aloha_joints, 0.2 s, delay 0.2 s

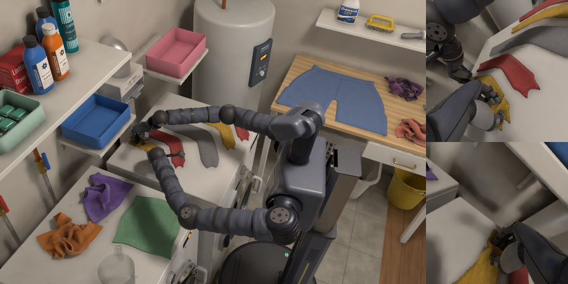R joints 70 30 -66 59 44 -62 41, 750 -262 865, 3 -1 -100, 98 -18 3, 20, tips 16 33 122, 21 67 124, 4 70 124, -12 68 122, -28 71 109. L joints 71 -1 -71 56 74 -57 -18, 612 -143 865, 1 -3 -100, -38 93 -3, 18, tips 16 -35 122, 21 -66 124, 4 -71 124, -12 -68 122, -28 -70 109. Torso joints 642. Base. Camera 204 974 2224, 11 -70 -71, -98 -21 6
[1.237, -0.015, -1.235, 0.985, 1.296, -1.002, -0.310, 0.19, 0.016, -0.035, 0.122, 0.021, -0.066, 0.124, 0.004, -0.071, 0.124, -0.012, -0.068, 0.122, -0.028, -0.070, 0.109, 1.227, 0.516, -1.154, 1.030, 0.762, -1.082, 0.723, 0.21, 0.016, 0.033, 0.122, 0.021, 0.067, 0.124, 0.004, 0.070, 0.124, -0.012, 0.068, 0.122, -0.028, 0.071, 0.109, 0.642, 0.000, 0.000, 0.000]

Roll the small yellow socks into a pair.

[1.238, -0.031, -1.233, 0.960, 1.298, -0.998, -0.321, 0.03, 0.016, -0.043, 0.120, 0.021, -0.058, 0.124, 0.004, -0.064, 0.124, -0.012, -0.063, 0.122, -0.028, -0.065, 0.109, 1.220, 0.527, -1.154, 1.055, 0.757, -1.089, 0.735, 0.05, 0.016, 0.043, 0.120, 0.021, 0.059, 0.123, 0.004, 0.063, 0.124, -0.012, 0.063, 0.122, -0.028, 0.064, 0.109, 0.642, 0.000, 0.000, 0.000]
